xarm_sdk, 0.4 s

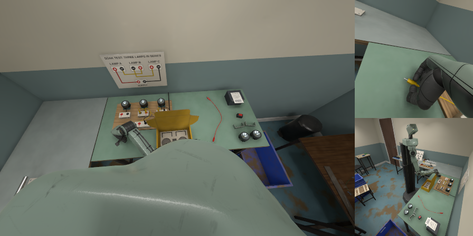R 260 518 -3, -18 4 -98, 22 98 0, 5, tips 23 37 128, 24 71 131, 8 52 89, -13 48 80. Base. Camera 94 20 850, 48 15 -86, 31 -95 0
arm.set_servo_cartesian([259.6, 518.3, -3.1, 179.8, -10.5, 167.2])
arm.set_gripper_position(39)
arm.move_thumb(22.7, 37.1, 128.2)
arm.move_index(24.4, 70.6, 130.6)
arm.move_middle(7.8, 52.3, 89.3)
arm.move_ring(-13.5, 48.3, 79.7)
base.move(0.0, 0.0, 0.0)

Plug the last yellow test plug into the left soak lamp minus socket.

arm.set_servo_cartesian([259.2, 517.7, -6.3, 180.0, -10.3, 167.2])
arm.set_gripper_position(3)
arm.move_thumb(21.7, 40.0, 128.3)
arm.move_index(25.0, 64.3, 130.7)
arm.move_middle(7.8, 52.3, 89.4)
arm.move_ring(-13.5, 48.3, 79.8)
